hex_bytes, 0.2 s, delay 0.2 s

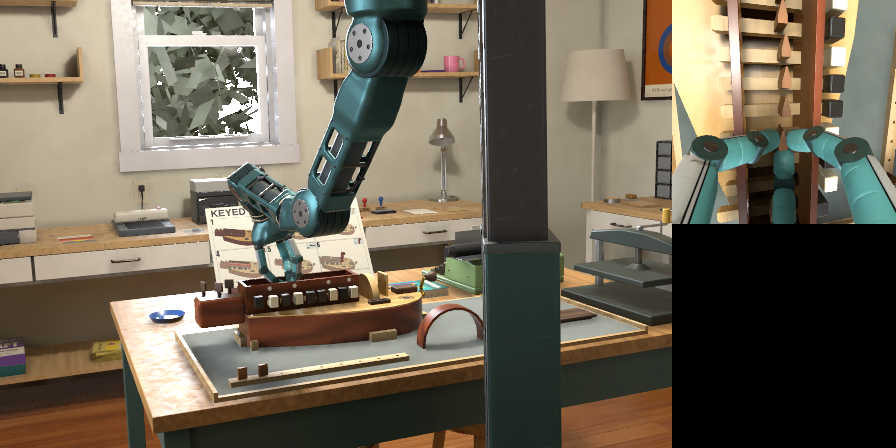R -115 367 1668, 29 95 -12, -15 -8 -99, 8, tips 0 -13 151, 10 6 151, -10 6 152. Base. Camera 503, 0 14 99, 100 3 0

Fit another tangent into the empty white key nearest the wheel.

800800800800800800E7F8007F2801812810802800800800800800800
